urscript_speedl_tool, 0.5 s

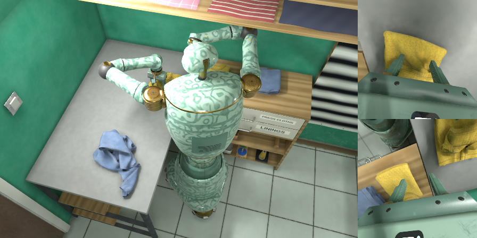R 62 1330 1227, -1 100 0, -93 -1 37, 59. L -163 1444 1182, 0 100 -1, -93 1 37, 66. Base. Camera 1501, -2 84 54, 100 2 0

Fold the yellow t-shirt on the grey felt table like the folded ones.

speedl(in_tool([0.000, 0.000, 0.000, 0.00, 0.00, 0.00]), a=5) # right
rq_move(118) # right
speedl(in_tool([-0.013, 0.000, 0.042, 0.00, 0.00, 0.00]), a=5) # left
rq_move(101) # left
set_base([0.000, 0.000, 0.000])
